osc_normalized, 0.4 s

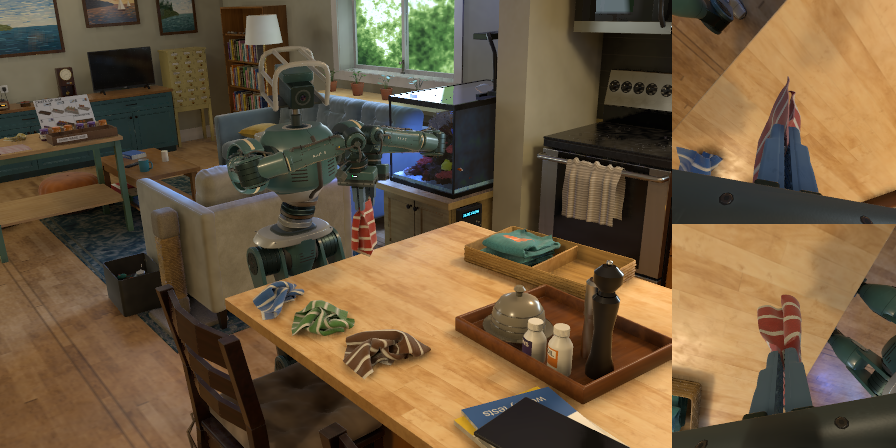R 457 -58 229, -8 12 -99, -82 -57 0, 4. L 396 25 207, 9 -14 -99, 82 57 0, 3. Base. Camera 1977 -1176 843, -78 53 -33, 57 82 -5

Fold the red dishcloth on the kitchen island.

[0.074, -0.094, -0.090, -0.009, -0.006, 0.420, 0.93, -0.036, -0.241, -0.086, -0.002, 0.004, 0.405, 0.94, 0.000, 0.000, 0.000]
